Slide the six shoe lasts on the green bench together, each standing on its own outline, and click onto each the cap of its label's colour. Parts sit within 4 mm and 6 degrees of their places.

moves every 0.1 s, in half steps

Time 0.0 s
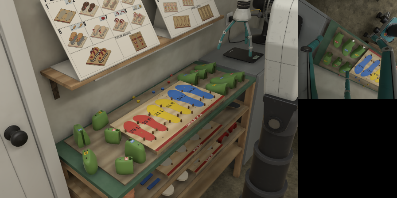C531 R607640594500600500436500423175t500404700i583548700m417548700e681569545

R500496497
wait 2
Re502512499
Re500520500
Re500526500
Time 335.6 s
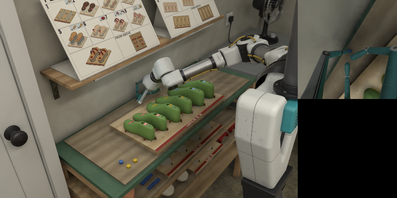C531 R474690565452576544557565449008t500500699i514508646m486508646e597613526

R434506422e441514492
R434506422e440516491
R433506421e436516489
R433506421e433518486
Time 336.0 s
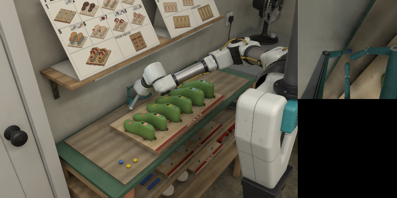C531 R464690553453576544557565449008t500500699i514508646m486508646e587615524

R433506421e435516485
R433506421t500504500e432514482
R434506422
R433506421
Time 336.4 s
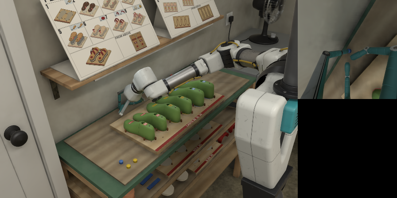C531 R453690542452576544557565449009t500499700i514508646m486508646e577617522

R434506422
R433506421t500505498
R434506422
R434508422
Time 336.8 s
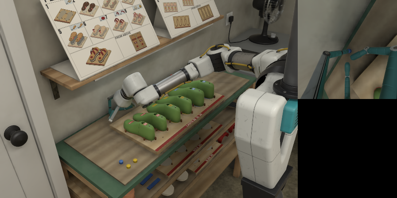C531 R444690532452576544557565449008t500500700i514508646m486508646e565619517

R434508422
R434508422
R435508421
R443508417
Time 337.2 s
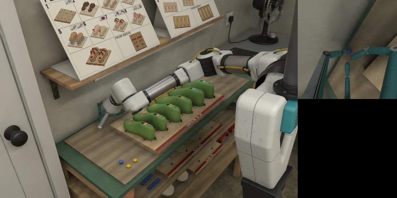C531 R434690521453576544557565449008t500500700i514508646m486508646e554620511

R453508414
R468508409
R483506406t500505498
R505506407
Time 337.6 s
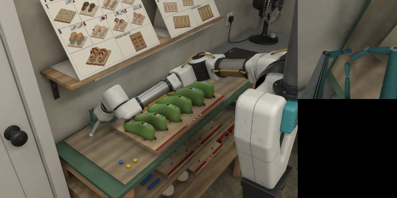C531 R427690506452576544557565449009t500499700i514508646m486508646e546622505

R524506408e494510492
R542506414t500507497e506510500
R556506421
R566506426
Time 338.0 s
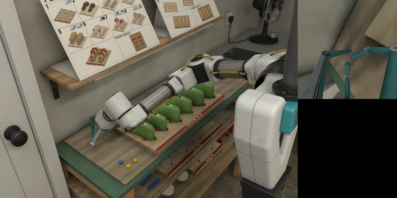C531 R431690493452576544557565449009t500499700i514508646m486508646e546623505

R571506429t500507498
R574506429
R575506431
R574506432
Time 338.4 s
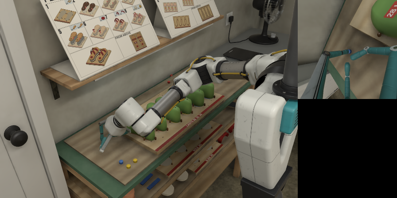C531 R442690482452576543557565449009t500501699i514508646m486508646e549626506

R574506432
R574506432
R574506432
R574506432t500504499
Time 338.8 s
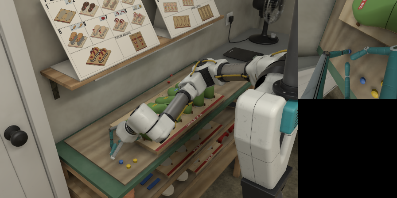C531 R454690472452576543557565449009t500501699i514508646m486508646e551629506

R574508432
R570506438
R563506444
R547506457
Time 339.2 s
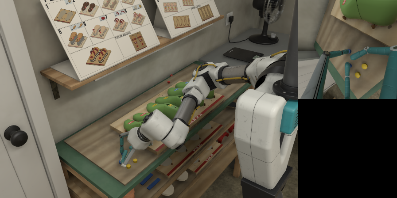C531 R464690463452576543557565449009t500500700i514508646m486508646e552633505

R534506469
R520506480
hold
hold
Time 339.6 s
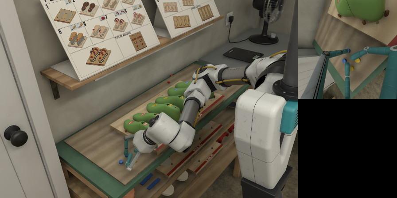C531 R469690459452576543557565449010t500498701i514508646m486508646e552635504

Rt500508497
hold
Rt500509496
hold
R503504495t500510496
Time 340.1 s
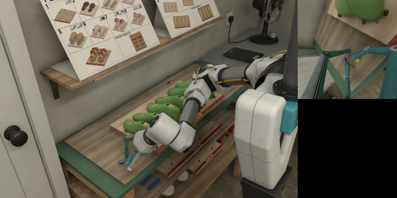C531 R469690459452576544557565449009t500499700i514508646m486508646e552635504

R503500495
R505494496
R504482502t500509497
R508466512
